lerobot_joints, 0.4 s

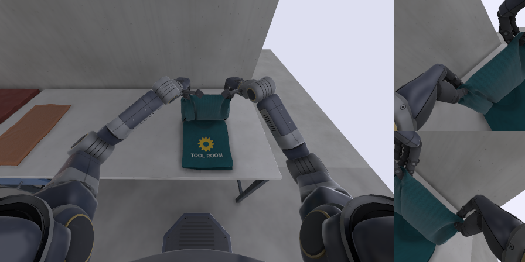R joints 34 56 -52 90 32 -63 18, 655 -147 1081, 37 9 -93, 90 23 38, 2, tips 13 35 124, 21 51 126, 8 52 127, -13 48 122, -28 88 110. L joints 23 66 -66 88 23 -66 44, 650 46 1082, 37 -8 -93, -91 19 -38, 2, tips 23 -36 124, 21 -55 127, 5 -51 127, -13 -47 122, -27 -49 110. Torso joints 628. Base. Head 0 52. Camera 111 0 1483, 62 0 -79, 0 -100 0
{"right_j1.pos": 33.5, "right_j2.pos": 55.9, "right_j3.pos": -52.4, "right_j4.pos": 89.6, "right_j5.pos": 31.6, "right_j6.pos": -63.1, "right_j7.pos": 17.5, "right_grip.pos": 2, "right_thumb_x.pos": 13.3, "right_thumb_y.pos": 34.8, "right_thumb_z.pos": 123.7, "right_index_x.pos": 20.9, "right_index_y.pos": 51.4, "right_index_z.pos": 126.0, "right_middle_x.pos": 7.6, "right_middle_y.pos": 52.4, "right_middle_z.pos": 126.8, "right_ring_x.pos": -12.9, "right_ring_y.pos": 48.5, "right_ring_z.pos": 122.2, "right_little_x.pos": -28.4, "right_little_y.pos": 87.8, "right_little_z.pos": 109.7, "left_j1.pos": 23.2, "left_j2.pos": 65.7, "left_j3.pos": -65.8, "left_j4.pos": 87.5, "left_j5.pos": 23.2, "left_j6.pos": -65.6, "left_j7.pos": 43.7, "left_grip.pos": 2, "left_thumb_x.pos": 23.2, "left_thumb_y.pos": -36.3, "left_thumb_z.pos": 124.4, "left_index_x.pos": 20.9, "left_index_y.pos": -55.1, "left_index_z.pos": 126.9, "left_middle_x.pos": 4.9, "left_middle_y.pos": -51.1, "left_middle_z.pos": 127.2, "left_ring_x.pos": -12.7, "left_ring_y.pos": -47.2, "left_ring_z.pos": 121.5, "left_little_x.pos": -27.2, "left_little_y.pos": -49.3, "left_little_z.pos": 109.6, "t1.pos": 628.2, "forward.pos": 0.0, "left.pos": 0.0, "turn_left.pos": 0.0, "pan.pos": 0.0, "tilt.pos": 51.6}

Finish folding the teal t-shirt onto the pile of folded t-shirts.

{"right_j1.pos": 37.4, "right_j2.pos": 49.5, "right_j3.pos": -54.8, "right_j4.pos": 96.2, "right_j5.pos": 28.3, "right_j6.pos": -63.6, "right_j7.pos": 17.6, "right_grip.pos": 0, "right_thumb_x.pos": 20.7, "right_thumb_y.pos": 74.2, "right_thumb_z.pos": 102.4, "right_index_x.pos": 18.8, "right_index_y.pos": 26.9, "right_index_z.pos": 113.8, "right_middle_x.pos": 4.7, "right_middle_y.pos": 37.3, "right_middle_z.pos": 118.3, "right_ring_x.pos": -12.4, "right_ring_y.pos": 47.7, "right_ring_z.pos": 121.4, "right_little_x.pos": -27.9, "right_little_y.pos": 88.8, "right_little_z.pos": 109.7, "left_j1.pos": 26.1, "left_j2.pos": 61.3, "left_j3.pos": -69.3, "left_j4.pos": 94.0, "left_j5.pos": 19.0, "left_j6.pos": -67.1, "left_j7.pos": 46.8, "left_grip.pos": 0, "left_thumb_x.pos": 21.2, "left_thumb_y.pos": -77.1, "left_thumb_z.pos": 101.4, "left_index_x.pos": 18.4, "left_index_y.pos": -25.1, "left_index_z.pos": 113.0, "left_middle_x.pos": 4.8, "left_middle_y.pos": -36.5, "left_middle_z.pos": 118.2, "left_ring_x.pos": -12.5, "left_ring_y.pos": -47.3, "left_ring_z.pos": 121.7, "left_little_x.pos": -27.9, "left_little_y.pos": -49.8, "left_little_z.pos": 109.5, "t1.pos": 627.2, "forward.pos": -0.1, "left.pos": 0.0, "turn_left.pos": 0.0, "pan.pos": -0.1, "tilt.pos": 51.6}
